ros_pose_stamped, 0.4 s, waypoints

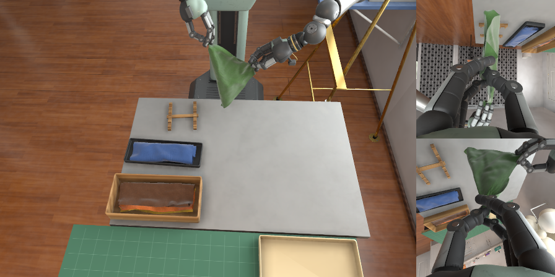R 599 -56 1166, 32 39 -86, -7 92 39, 0, tips 0 -2 144, 23 -8 143, 0 11 150, -23 -5 143. L 574 121 1037, 8 -82 -57, 100 7 4, 0, tips 0 1 145, 23 7 143, 0 -14 150, -23 3 144. Base. Camera 1451 35 1870, -54 -7 -84, -7 100 -4
right_pose: {position: {x: 0.5990, y: -0.0561, z: 1.1656}, orientation: {x: 0.000, y: 0.966, z: 0.200, w: 0.166}}
right_gripper: {position: 0.0000}
right_thumb: {thumb_x: 0.0000, thumb_y: -0.0022, thumb_z: 0.1436}
right_index: {index_x: 0.0230, index_y: -0.0076, index_z: 0.1428}
right_middle: {middle_x: 0.0000, middle_y: 0.0110, middle_z: 0.1504}
right_ring: {ring_x: -0.0230, ring_y: -0.0045, ring_z: 0.1430}
left_pose: {position: {x: 0.5740, y: 0.1206, z: 1.0368}, orientation: {x: 0.611, y: 0.641, z: -0.302, w: 0.353}}
left_gripper: {position: 0.0000}
left_thumb: {thumb_x: 0.0000, thumb_y: 0.0011, thumb_z: 0.1446}
left_index: {index_x: 0.0230, index_y: 0.0065, index_z: 0.1432}
left_middle: {middle_x: 0.0000, middle_y: -0.0137, middle_z: 0.1495}
left_ring: {ring_x: -0.0230, ring_y: 0.0034, ring_z: 0.1436}
base: {forward: 0.0000, left: 0.0000, turn_left: 0.000}

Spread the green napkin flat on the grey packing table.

right_pose: {position: {x: 0.5948, y: -0.0565, z: 1.1562}, orientation: {x: -0.129, y: 0.959, z: 0.165, w: 0.192}}
right_gripper: {position: 0.0001}
right_thumb: {thumb_x: 0.0000, thumb_y: 0.0106, thumb_z: 0.1367}
right_index: {index_x: 0.0230, index_y: -0.0072, index_z: 0.1428}
right_middle: {middle_x: 0.0000, middle_y: -0.0079, middle_z: 0.1429}
left_pose: {position: {x: 0.5728, y: 0.1348, z: 1.0460}, orientation: {x: 0.630, y: 0.649, z: -0.255, w: 0.341}}
left_gripper: {position: 0.0005}
left_thumb: {thumb_x: 0.0000, thumb_y: -0.0133, thumb_z: 0.1364}
left_index: {index_x: 0.0230, index_y: 0.0064, index_z: 0.1432}
left_middle: {middle_x: 0.0000, middle_y: 0.0048, middle_z: 0.1423}
left_ring: {ring_x: -0.0230, ring_y: 0.0048, ring_z: 0.1429}
base: {forward: -0.0004, left: 0.0002, turn_left: 0.000}
